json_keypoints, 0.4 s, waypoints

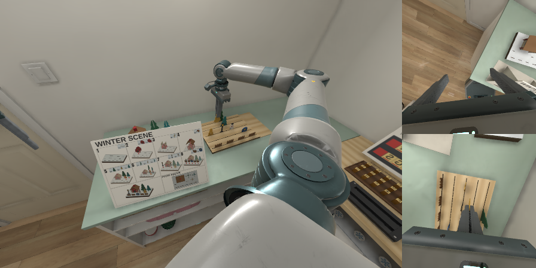R 488 -619 145, 0 0 -100, 92 -39 0, 2. L 684 160 308, -1 1 -100, 9 -100 -1, 128. Base. Head -47 44. Camera 111 -63 632, 49 -52 -70, -73 -68 0
{"right": {"points": [488.0, -618.8, 264.9, 477.6, -614.9, 144.9, 498.2, -623.7, 144.9]}, "left": {"points": [684.3, 159.1, 427.7, 690.2, 86.0, 307.3, 677.2, 233.5, 308.2]}, "base": [0.0, 0.0, 0.000], "head": [-0.822, 0.769]}

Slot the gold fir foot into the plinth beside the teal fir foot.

{"right": {"points": [576.5, -480.7, 255.4, 567.0, -476.7, 135.5, 586.0, -484.4, 135.4]}, "left": {"points": [684.2, 158.9, 428.6, 690.1, 85.8, 308.1, 677.1, 233.3, 309.0]}, "base": [0.0, -0.1, 0.000], "head": [-0.819, 0.769]}
